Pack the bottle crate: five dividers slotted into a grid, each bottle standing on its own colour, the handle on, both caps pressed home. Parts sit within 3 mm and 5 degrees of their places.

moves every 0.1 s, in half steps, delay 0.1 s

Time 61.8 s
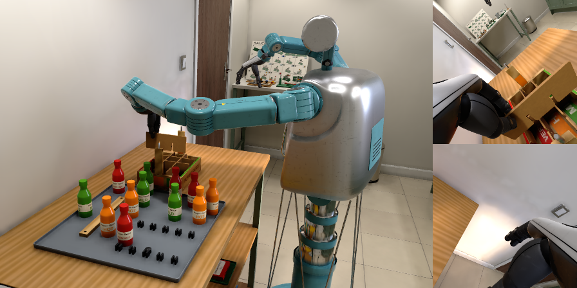C520 R542587706500600500417500556096t515488623i521606624m504606625e632549716 L445621600502600505472505404000t516460624i521446625m504445625e491581533

L497566506
L500536503500500500500
L500512500
hold
hold
hold
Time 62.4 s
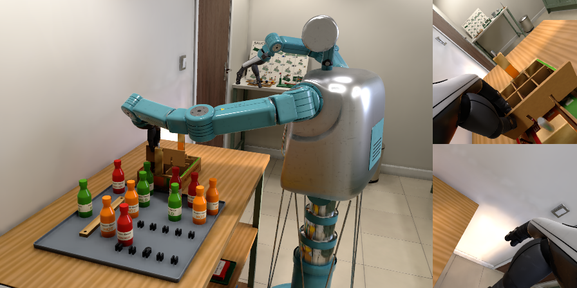C520 R542587706500600500417500556096t515488623i521606624m504606625e632549716 L444633601501600505471505404000t516460624i521446625m504445625e491587536

L500502500500502497500
L500504500502504496500
L500512500
L500520500
L500524500
L500524500e499502501
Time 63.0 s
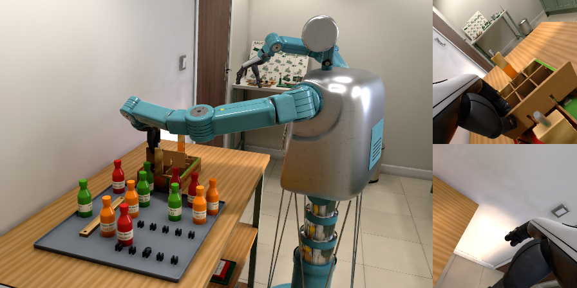C520 R542587706500600500417500556096t515488623i521606624m504606625e632549716 L445635601503600506469506405000t516460624i521446625m504445625e491588538

L500524500
L499520499
L500514500
hold
hold
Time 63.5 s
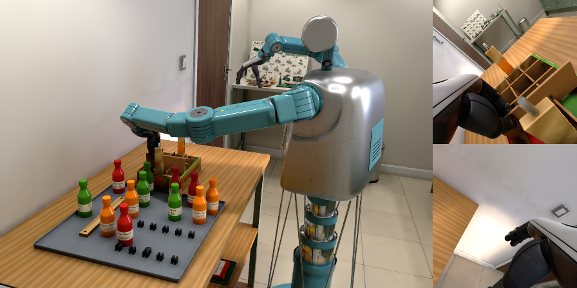C520 R542587706500600500417500556096t515488623i521606624m504606625e632549716 L444641601503600506469506405000t516460624i521446625m504445625e491590539

hold
L500514500
L500528500
L500536500
L500536500
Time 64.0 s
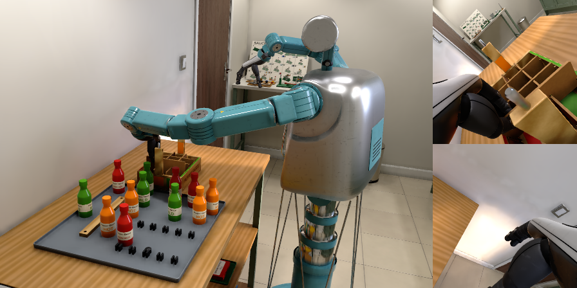C520 R542587706500600500417500556096t515488623i521606624m504606625e632549716 L445646601503600506469506405000t516460624i521446625m504445625e492592540

L500532500499500501500
L500524500t501493498i500505499
L500514500t500497499i500502499m500501499
L500508500t500501500i500499500m500499500
Lt500501500m500498500
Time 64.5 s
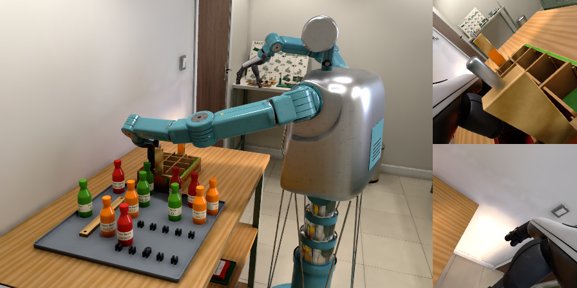C520 R542587706500600500417500556096t515488623i521606624m504606625e632549716 L445651601503600505469506405001t515461624i521445625m504445625e492594542

Lt500502500i500498500m500498500
Lt500502500i500498500m500497500
Lt500505500i500495500m500496500
Li500496500m500496500
Lt500504500
L500496500
